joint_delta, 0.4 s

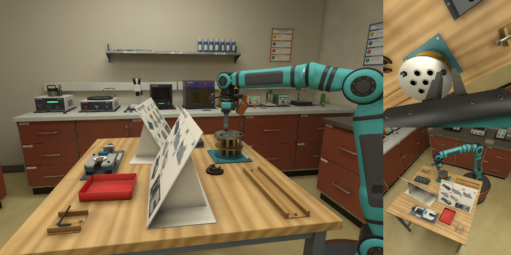R joints 49 8 86 0 86 151, 508 -518 999, 0 0 -100, -35 -94 0, 21. Base. Camera 869 603 1262, -16 -96 -23, -99 16 0

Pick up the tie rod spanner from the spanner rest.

R524525475502506020503 B500500500
